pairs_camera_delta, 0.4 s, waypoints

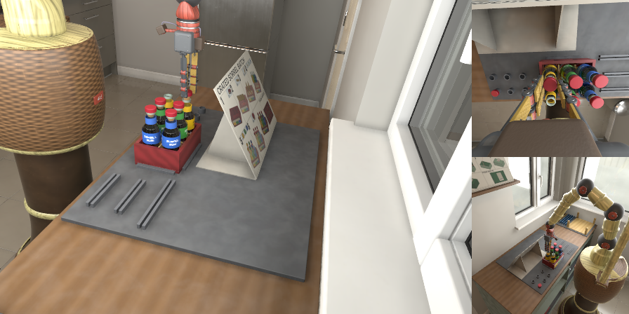R -150 -210 1122, -9 84 54, -23 51 -83, 31. Base. Camera 649, 9 -84 -53

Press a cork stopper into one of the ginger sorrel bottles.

position x=-1 y=+9 z=+6 grip=-30 | base forward=+0 left=+0 turn_left=+0.0
